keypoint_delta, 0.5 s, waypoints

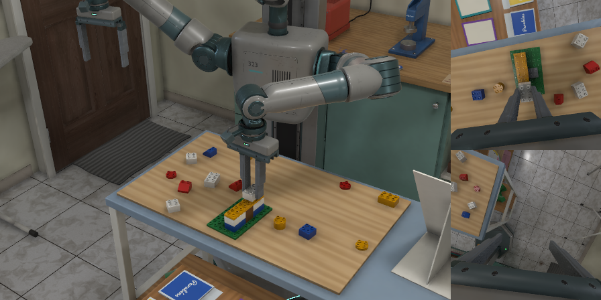R -392 739 1778, 0 100 0, -91 0 41, 128. L 43 928 1323, 0 100 0, -78 0 63, 30. Base. Camera 1009, -2 52 86, 100 3 0

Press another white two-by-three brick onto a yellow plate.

R500500500500500500500500500 L504501501509500492489500508 B500500500
